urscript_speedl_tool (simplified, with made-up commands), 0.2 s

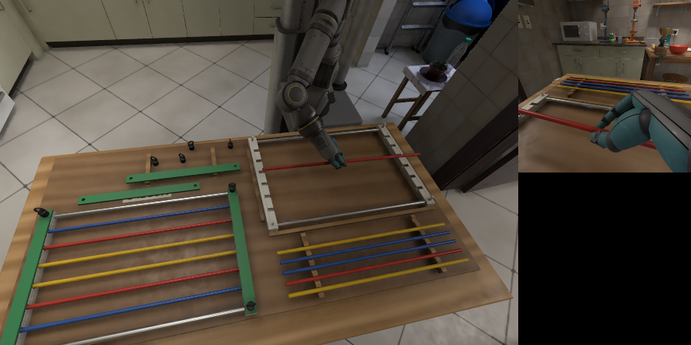R 257 527 419, 71 70 4, 8 -2 -100, 0, tips 13 30 104, 13 48 105, 5 36 60. Base. Camera 612, 5 82 58, 100 -6 0

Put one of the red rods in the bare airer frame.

speedl(in_tool([-0.029, -0.187, 0.005, 0.08, -0.04, 0.08]), a=5)
rq_move(255)
set_thumb([0.000, 0.000, 0.000])
set_index([0.000, 0.000, 0.000])
set_middle([0.000, 0.000, 0.000])
set_base([0.000, 0.000, 0.00])
